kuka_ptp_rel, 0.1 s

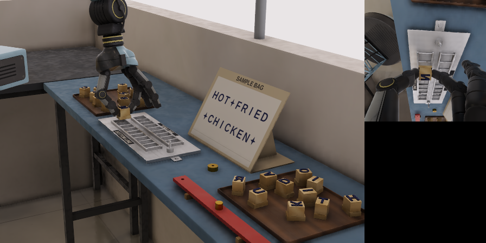R joints -5 37 -18 132 -5 16 26, 497 -146 67, -9 -20 -98, 85 -53 3, 24, tips 0 -25 175, 30 96 176, 0 23 178, -30 96 176. Torso joints 556. Camera -701 -1039 535, 82 47 -33, 50 -87 0

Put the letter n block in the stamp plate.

PTP_REL {A1 0.05, A2 0.79, A3 0.18, A4 -0.30, A5 0.16, A6 -0.42, A7 0.08}
GRIP(9.4)
